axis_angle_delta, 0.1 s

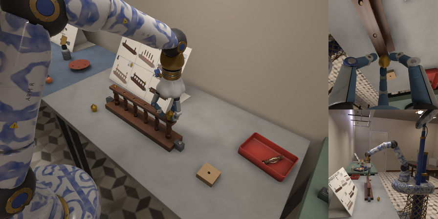R 533 12 144, -1 -1 -100, 71 -71 0, 33, tips 0 -24 147, 21 12 147, -21 12 147. Base. Camera 128 -358 616, 55 54 -64, 72 -70 3

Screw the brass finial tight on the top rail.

position: 0.0 -0.1 0.0; rotation: 0.01 0.01 1.00 29.6; thumb: 0.0 0.0 0.0; index: 0.0 0.0 0.0; middle: 0.0 0.0 0.0
